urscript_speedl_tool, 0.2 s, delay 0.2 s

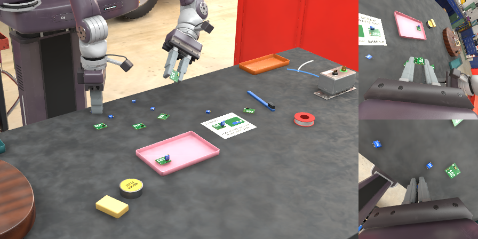R -211 711 1375, 0 100 0, 4 0 -100, 9. L -5 616 1382, -25 55 -80, -83 -54 -11, 24. Camera 1585, 1 48 88, 100 -2 0

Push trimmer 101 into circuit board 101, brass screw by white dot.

speedl(in_tool([0.116, 0.045, -0.152, 0.52, 0.61, 0.20]), a=5) # right
rq_move(255) # right
speedl(in_tool([0.000, 0.000, 0.000, 0.00, 0.00, 0.00]), a=5) # left
rq_move(255) # left
